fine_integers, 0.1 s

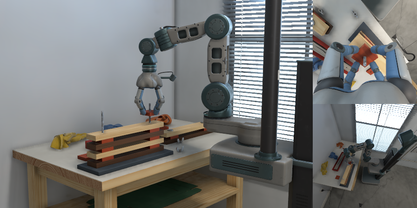R 487 112 1031, 0 0 -100, 9 100 0, 51, tips 0 -35 156, 35 0 157, 0 34 157, -35 0 157. Base. Camera -646 1482 1337, 62 -77 -16, -78 -62 0
48691,11191,103148,1478,31373,-29,5060,0,-3546,15634,3507,0,15653,0,3413,15670,-3453,0,15688,0,0,0

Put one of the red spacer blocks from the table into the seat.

48619,11138,100838,1476,31356,-18,3619,0,-2548,15371,1905,0,15130,0,1777,15073,-1747,0,15064,4,0,3
